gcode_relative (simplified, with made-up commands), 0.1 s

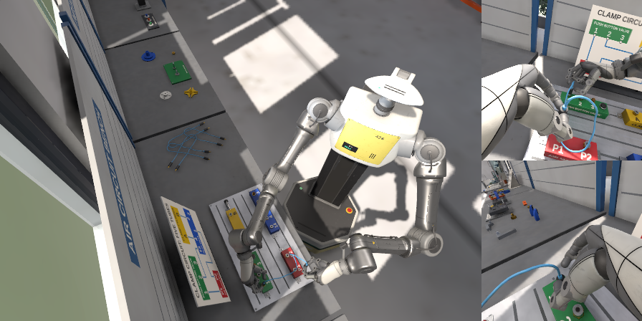R 803 -141 92, -9 70 -71, 99 14 0, 14, tips 16 30 122, 18 72 123, 7 47 76, -11 44 71. L 669 -14 181, -14 -70 -70, -98 18 2, 1, tips 18 -40 122, 18 -65 123, 7 -49 67, -11 -46 60. Base. Camera 1039 -129 1406, -48 -26 -84, -48 88 0

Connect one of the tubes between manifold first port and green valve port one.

T1 G91 G1 X-0.1 Y-1.3 Z1.4 A0.0 B0.0 C0.0 S15.0
T1 M100 (middle) 0.4 0.0 1.7
T2 G91 G1 X1.4 Y-6.5 Z-18.5 A-0.2 B0.1 C0.3 S0.0
T2 M100 (thumb) 0.5 -3.0 -1.5
T2 M100 (index) 0.5 3.0 -2.0
